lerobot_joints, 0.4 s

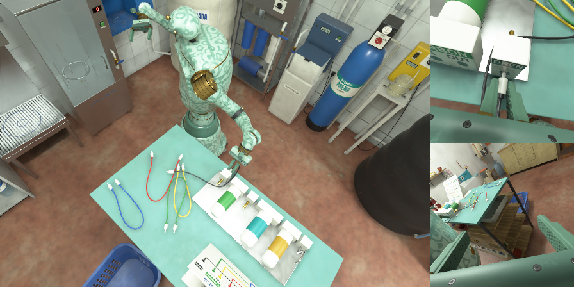R joints -7 50 46 132 -83 95 -50, 331 -287 242, 33 89 -31, 86 -41 -29, 110. L joints -33 1 102 121 -142 109 -73, 16 603 42, 53 35 -77, 52 -86 -3, 14. Torso joints 308. Base. Camera 356 1060 1186, -23 -47 -85, -95 29 9
{"right_j1.pos": -7.2, "right_j2.pos": 50.1, "right_j3.pos": 46.0, "right_j4.pos": 131.7, "right_j5.pos": -82.6, "right_j6.pos": 95.4, "right_j7.pos": -50.2, "right_grip.pos": 100, "left_j1.pos": -32.7, "left_j2.pos": 1.2, "left_j3.pos": 101.9, "left_j4.pos": 120.6, "left_j5.pos": -141.7, "left_j6.pos": 109.3, "left_j7.pos": -73.2, "left_grip.pos": 12, "t1.pos": 308.4, "forward.pos": 0.0, "left.pos": 0.0, "turn_left.pos": 0.0}

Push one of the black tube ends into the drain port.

{"right_j1.pos": -7.1, "right_j2.pos": 50.2, "right_j3.pos": 45.8, "right_j4.pos": 131.7, "right_j5.pos": -82.7, "right_j6.pos": 95.3, "right_j7.pos": -50.1, "right_grip.pos": 100, "left_j1.pos": -32.5, "left_j2.pos": 1.6, "left_j3.pos": 101.4, "left_j4.pos": 120.7, "left_j5.pos": -142.2, "left_j6.pos": 109.1, "left_j7.pos": -72.6, "left_grip.pos": 0, "t1.pos": 308.4, "forward.pos": 0.0, "left.pos": 0.0, "turn_left.pos": 0.0}
